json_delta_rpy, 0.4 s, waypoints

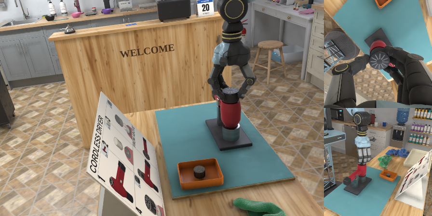R 694 -83 213, -1 0 -100, 87 -49 -1, 50, tips 0 -33 175, 30 23 176, 0 40 178, -30 27 176. Camera 861 810 634, 8 -88 -46, -99 -3 -10

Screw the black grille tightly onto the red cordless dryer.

{"arm": {"position": {"x": 1.2, "y": 0.1, "z": -2.1}, "rotation": {"roll": -0.9, "pitch": 0.4, "yaw": -43.5}, "grip": 0.23, "thumb": {"thumb_x": 0.0, "thumb_y": 20.4, "thumb_z": -6.3}, "index": {"index_x": 0.0, "index_y": -0.9, "index_z": -0.1}, "middle": {"middle_x": 0.0, "middle_y": -23.6, "middle_z": -5.1}, "ring": {"ring_x": 0.0, "ring_y": -5.5, "ring_z": -1.3}}}
